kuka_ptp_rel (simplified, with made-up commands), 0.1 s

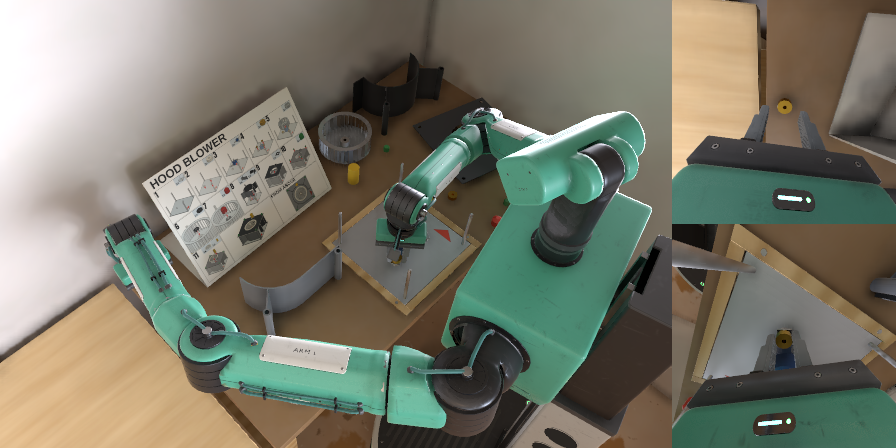R joints 51 36 -74 132 -120 104 150, 364 -105 37, 0 1 -100, 88 48 0, 23. L joints 85 25 -101 48 96 -77 5, 784 280 50, 0 0 -100, -30 -95 0, 44. Torso joints 617. Base. Camera 52 632 1277, 32 -48 -81, -83 -55 0

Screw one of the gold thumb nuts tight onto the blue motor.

R: GRIP(0.0)
